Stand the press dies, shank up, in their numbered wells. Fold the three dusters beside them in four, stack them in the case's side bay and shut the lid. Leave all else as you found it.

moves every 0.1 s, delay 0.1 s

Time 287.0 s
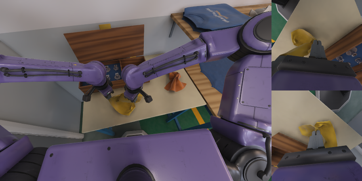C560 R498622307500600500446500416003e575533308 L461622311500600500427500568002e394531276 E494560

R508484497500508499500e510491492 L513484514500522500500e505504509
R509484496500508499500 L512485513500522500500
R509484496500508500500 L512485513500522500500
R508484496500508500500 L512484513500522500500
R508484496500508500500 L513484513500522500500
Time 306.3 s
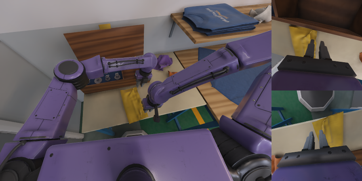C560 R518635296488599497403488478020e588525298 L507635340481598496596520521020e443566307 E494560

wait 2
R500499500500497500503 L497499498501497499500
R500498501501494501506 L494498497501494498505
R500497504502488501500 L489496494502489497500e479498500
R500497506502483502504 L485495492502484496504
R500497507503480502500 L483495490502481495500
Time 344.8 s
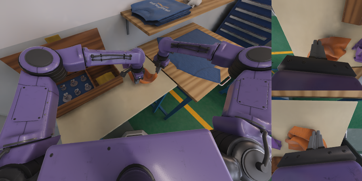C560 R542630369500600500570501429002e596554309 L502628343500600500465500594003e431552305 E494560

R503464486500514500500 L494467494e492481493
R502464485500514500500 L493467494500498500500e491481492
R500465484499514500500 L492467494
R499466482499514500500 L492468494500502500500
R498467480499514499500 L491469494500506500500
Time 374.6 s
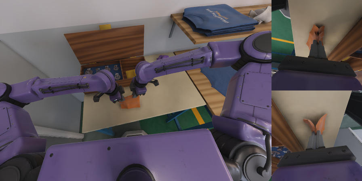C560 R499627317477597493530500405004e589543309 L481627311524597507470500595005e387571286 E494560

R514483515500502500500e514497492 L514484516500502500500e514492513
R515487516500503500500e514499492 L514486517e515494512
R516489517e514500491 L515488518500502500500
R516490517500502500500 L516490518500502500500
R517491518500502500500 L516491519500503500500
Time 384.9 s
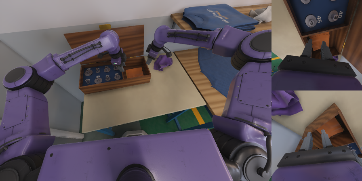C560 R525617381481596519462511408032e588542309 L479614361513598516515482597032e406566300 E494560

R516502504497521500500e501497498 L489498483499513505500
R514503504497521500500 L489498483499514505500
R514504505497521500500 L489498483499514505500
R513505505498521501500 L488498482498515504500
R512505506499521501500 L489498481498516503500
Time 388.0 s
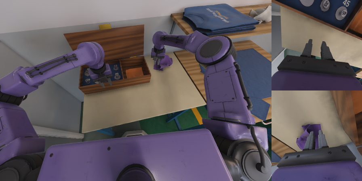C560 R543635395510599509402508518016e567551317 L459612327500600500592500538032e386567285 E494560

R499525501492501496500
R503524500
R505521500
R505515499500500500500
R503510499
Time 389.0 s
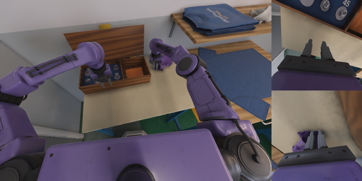C560 R544650395515599497403515518013e558570319 L459612327500600500592500538032e386567285 E494560

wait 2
R502501500500500501509
R504501500501500503519
R506501499501500504500
R507502498501500505500
R506503499501500508500
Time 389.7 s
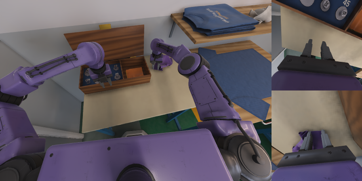C560 R545650395513599498402513518032e560568320 L459612327500600500592500538032e386567285 E494560

R504503499502500511500
R502503500501500509500
hold
hold
R500502500
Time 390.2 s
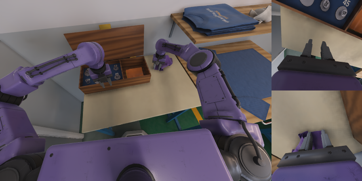C560 R546650395500600500402500518032e567565319 L459612327500600500592500538032e386567285 E494560

hold
R500502500500500500490
hold
R500502500500500500490
R500503500500500500490
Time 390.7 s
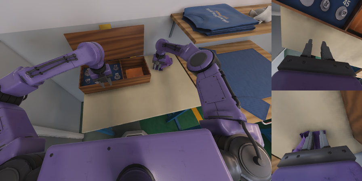C560 R546650395500600500402500518023e567565319 L459612327500600500592500538032e386567285 E494560

R500503500500500501494
R500502500500500501494
R500503500500500501495
Re502502500
hold
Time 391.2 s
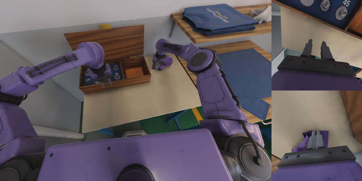C560 R546650395500600500402500518003e567565319 L459612327500600500592500538032e386567285 E494560

hold
hold
hold
R497500501499503500500
R494498503499506500528
R490497503499508499500
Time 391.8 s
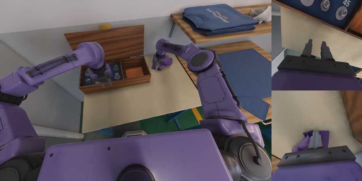C560 R546650395500600500402500519000e568565319 L459612327500600500592500538032e386567285 E494560

R488497501500509498500
R490498499500507498500
R495500499
R499503500
R501506500500500499500
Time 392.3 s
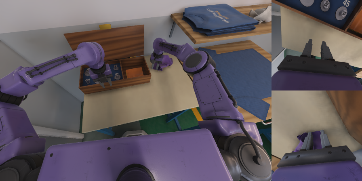C560 R542649395502600499404502530028e563566320 L459612327500600500592500538032e386567285 E494560

R501506500
R500503500
hold
hold
R500503500499500500490
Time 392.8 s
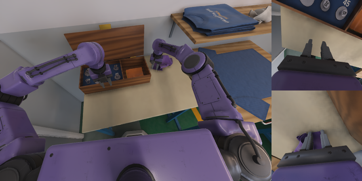C560 R542650395503600500405503530028e563567320 L459612327500600500592500538032e386567285 E494560

R501503500499500500490
R500503500499500500490
hold
hold
hold
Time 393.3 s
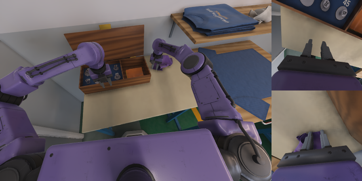C560 R542650396502600499405502530018e562568320 L459612327500600500592500538032e386567285 E494560

hold
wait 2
R501503499500500500510
hold
R501504500500500501500
R501504500500499502500
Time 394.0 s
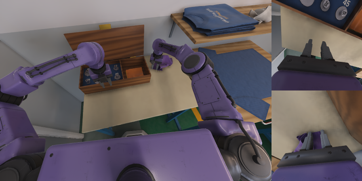C560 R542650395502600499405502530028e563567320 L459612327500600500592500538032e386567285 E494560

hold
R501504499500500501500
hold
hold
hold
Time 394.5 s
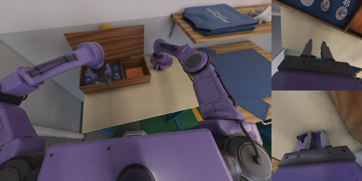C560 R542650395500600500405500530028e564567320 L459612327500600500592500538032e386567285 E494560

R501504500500500500490
R501504500499500500490
R501504499499500500490
hold
hold
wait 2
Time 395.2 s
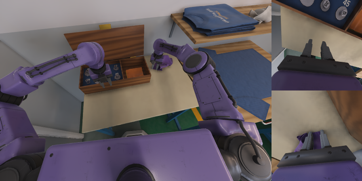C560 R542650395500600500405500530019e564567320 L459612327500600500592500538032e386567285 E494560

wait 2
R500505500500500500494
R500505499500500500491
R500505499500499500493
R500505499499499500495
hold
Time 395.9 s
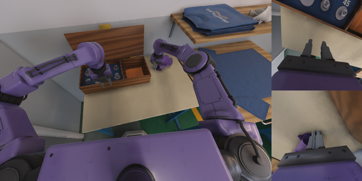C560 R542650396500600501405500530004e564566320 L459612327500600500592500538032e386567285 E494560

hold
hold
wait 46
R500502499500500500500
R500499497501499500500
R501493495501497500500
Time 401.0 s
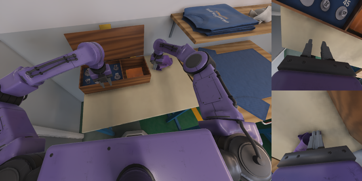C560 R542650395500600500404500529002e564567320 L459612327500600500592500538032e386567285 E494560

R501484493502495500500e516478497
R501475492504493500495
R501470490505492499500
R501468488505491499500
R501474489503493499500
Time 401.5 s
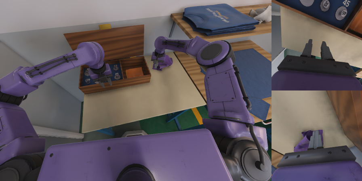C560 R543641392501600506402500520000e571555318 L459612327500600500592500538032e386567285 E494560

R500485493
hold
hold
R500500501500497500500
R499500501500494500510
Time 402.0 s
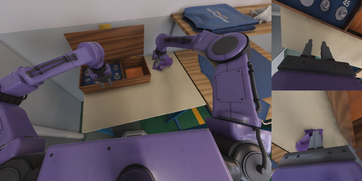C560 R543636389501600508401500516000e574548315 L459612327500600500592500538032e386567285 E494560

R499499502500489500507
R499500503499484499500
R499499504499481499505
R499500504499480499506
R499500503499479499500
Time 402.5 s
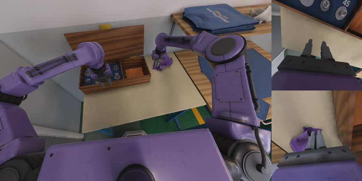C560 R542636390500600507400501497008e574550316 L459612327500600500592500538032e386567285 E494560

R499500503499479499504
R499499504499479500500
R499500504499479500503
R499500504499479499500
R498500503499480499503
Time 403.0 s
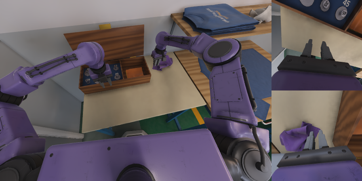C560 R542636392499600506406501465017e574553316 L459612327500600500592500538032e386567285 E494560

R498499503499480499500
R499499503499479499503
R499500504499479499500e498512503
R499501504499479499503
R500501503499480499500
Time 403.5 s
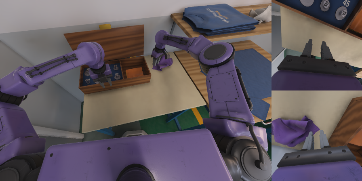C560 R541636394499600503423502436023e573557318 L459612327500600500592500538032e386567285 E494560

R500501503499479499503
R499501503499479499500
R499501503499479499503
R499501503499480500500
R500503503499480500500
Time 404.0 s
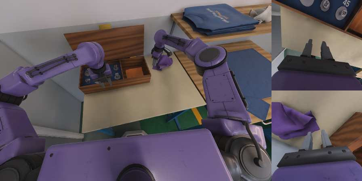C560 R541636395500600501451501413032e570561318 L459612327500600500592500538032e386567285 E494560

R499510505499483500500
R499517508499487499500
R499524508500491499500
R499525507500494500500
R500520504
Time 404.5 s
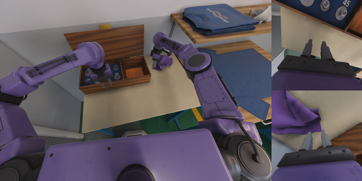C560 R541643398500600500472500404032e564568319 L459612327500600500592500538032e386567285 E494560

R501513502
R501508500
R501508500
R501508500
R501508500
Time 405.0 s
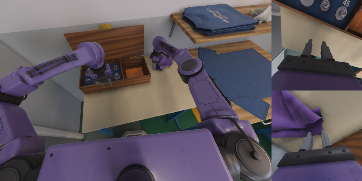C560 R541648399500600500473500404032e560574319 L459612327500600500592500538032e386567285 E494560

R500505500
R500504500
R500502500
hold
hold
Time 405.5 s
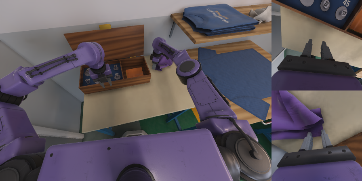C560 R541650399500600500473500404032e559576319 L459612327500600500592500538032e386567285 E494560

R500502500500500500490
hold
hold
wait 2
R500503499500500500490
R500503499500500500490
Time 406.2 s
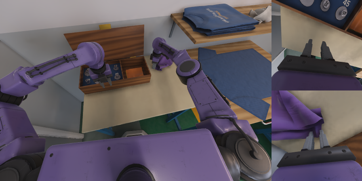C560 R541650399500600500473500404012e560576320 L459612327500600500592500538032e386567285 E494560

R500503499500500500494
R500503499499500500494
hold
hold
hold
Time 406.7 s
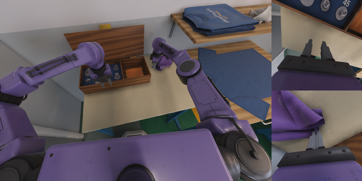C560 R541650399500600500473500404003e560576320 L459612327500600500592500538032e386567285 E494560

hold
hold
R500503500500500500500
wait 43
R500500499
R501497498501499500500
R501490496
R501483495503498501495
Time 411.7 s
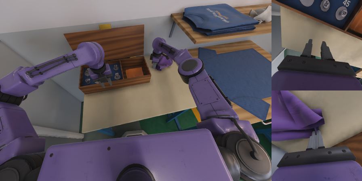C560 R541650398500600501474501403003e561575319 L459613327500600500592500538032e386567285 E494560

R501475492503498501500
R501471490504497501500e533468494
R501469487504496501500
R501469484504495501500
R502470481502491500500
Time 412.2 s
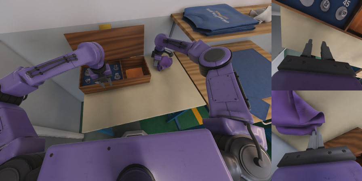C560 R541639394499600507478506403003e574561318 L459613327500600500592500538032e386567285 E494560

R502472479501487499500
R502473478500485499500
R502474477500484499500
R502474476500484499500
R502475475500485499500
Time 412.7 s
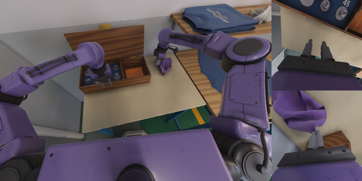C560 R542626385498600509498509400003e586549312 L459613327500600500592500538032e386567285 E494560

R502475475500485499500e521487485
R502475476500485498500e520489485
R502475476500485498500
R502475476500485498500
R502475476500485499500
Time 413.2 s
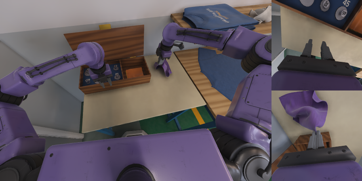C560 R543614374498600510522510403003e595543305 L459613327500600500592500538032e386567285 E494560

R502474475500485499500
R501475475500485499500
R500475476500484498500
R499477477499483498500
R499478478498481498500
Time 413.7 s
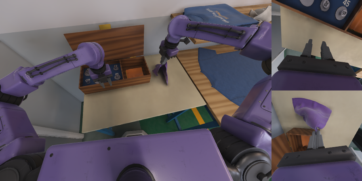C560 R544603362498599510545510411003e603538298 L459613327500600500592500538032e386567285 E494560

R499479478498481499500e509500491
R498479479498480499500
R498481478498480499500
R497480479498480498500
R496480479498480498500
